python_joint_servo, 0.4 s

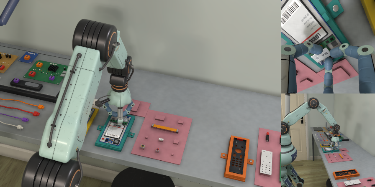R joints -17 39 95 -3 39 -20, 495 159 872, -1 0 -100, 77 64 -1, 19, tips 0 -21 133, 11 6 128, -16 11 133. Torso joints 290. Base. Camera -501 -532 1989, 66 40 -63, 54 -84 4
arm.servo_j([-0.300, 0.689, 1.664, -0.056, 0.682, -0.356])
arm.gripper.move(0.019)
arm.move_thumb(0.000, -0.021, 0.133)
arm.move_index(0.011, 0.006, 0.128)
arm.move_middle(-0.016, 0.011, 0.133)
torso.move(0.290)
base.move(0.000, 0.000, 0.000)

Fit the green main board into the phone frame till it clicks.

arm.servo_j([-0.299, 0.700, 1.661, -0.056, 0.672, -0.348])
arm.gripper.move(0.004)
arm.move_thumb(0.000, -0.014, 0.129)
arm.move_index(0.010, 0.006, 0.128)
arm.move_middle(-0.012, 0.001, 0.128)
